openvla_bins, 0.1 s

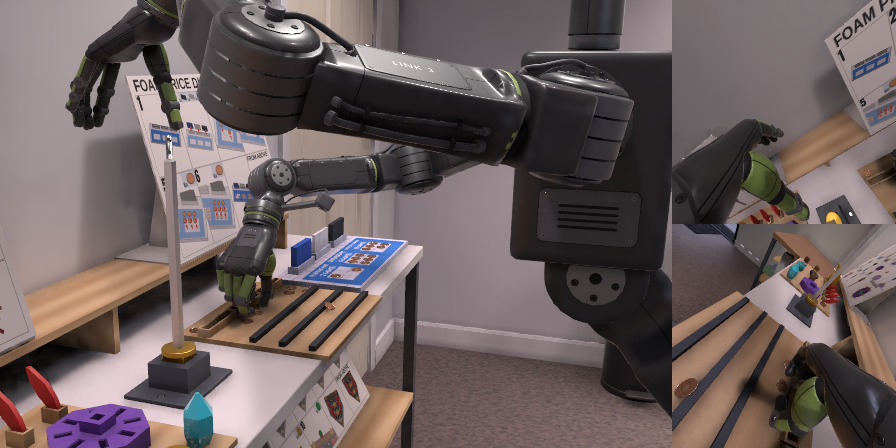R -126 141 1117, 1 97 23, -34 22 -92, 18, tips 17 24 106, 17 70 108, 6 43 74, -10 41 66, -22 39 59. L -253 -131 883, 0 97 22, 95 7 -30, 96, tips 15 12 123, 21 -106 124, 4 -106 125, -13 -107 122, -28 -104 102. Base. Camera 395, 1 -97 -22

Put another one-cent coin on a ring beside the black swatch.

128 129 128 128 128 129 43 128 130 128 128 126 128 128 128 128 128 128 128 128 128 128 128 128 128 128 128 128 255 128 128 128 128 128 128 128 128 128 128 128 128 128 128 128 128 128 128
